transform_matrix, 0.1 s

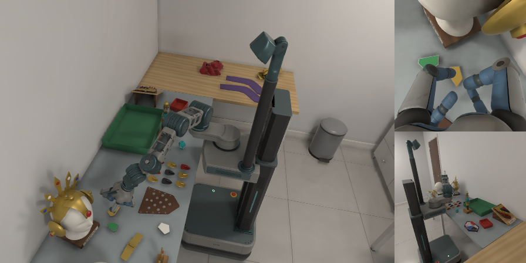R 539 469 835, 45 6 -89, 9 -100 -2, 44, tips 0 -27 157, 21 0 125, 0 37 157, -21 0 125. Base. Camera 102 1210 2034, 8 -75 -66, -98 -17 8
matrix: 0.888 0.088 0.450 0.539 0.071 -0.996 0.055 0.469 0.453 -0.017 -0.891 0.835; gripper: 0.044; thumb: 0.000 -0.027 0.157; index: 0.021 0.000 0.125; middle: 0.000 0.037 0.157; ring: -0.021 0.000 0.125
base: 0.000 0.000 0.000

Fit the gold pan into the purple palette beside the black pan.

matrix: 0.875 0.114 0.471 0.544 0.099 -0.993 0.057 0.471 0.475 -0.003 -0.880 0.810; index: 0.021 0.000 0.124
